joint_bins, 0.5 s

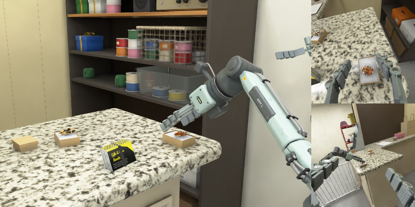R joints 63 22 -7 136 -97 80 46, 391 1 1143, 34 94 -7, 84 -34 -42, 116. L joints 96 100 -66 131 81 -71 -145, 489 407 963, 77 2 -64, 3 -100 0, 67. Torso joints 220. Camera -69 1002 1218, 71 -66 -24, -68 -73 1

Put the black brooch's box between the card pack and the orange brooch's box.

128 128 128 128 128 128 128 255 127 73 140 83 88 64 174 221 128
